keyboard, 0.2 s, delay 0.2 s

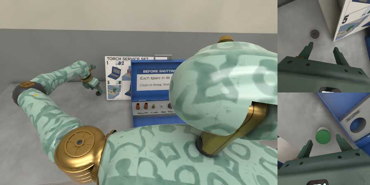R 442 602 532, 2 100 0, -92 2 40, 78. L -251 596 642, 20 95 24, 86 -5 -51, 68. Base. Camera 688, 4 69 73, 100 -5 0

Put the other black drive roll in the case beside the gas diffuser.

L> d1 f12 w16 i2 e2 l1
